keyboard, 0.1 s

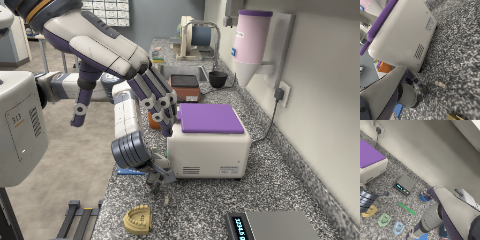R -70 154 293, 0 100 0, 100 0 6, 96, tips 15 -12 123, 21 106 124, 4 106 125, -13 107 122, -28 104 102. L -50 510 553, -14 98 10, -56 0 -83, 4, tips 15 -32 124, 16 -59 125, 6 -44 71, -9 -40 64, -21 -39 57. Camera 529, 2 46 89, 100 -5 0

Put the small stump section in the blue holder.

L> r2 x4 middle 0 0 -1 ring 0 0 -1
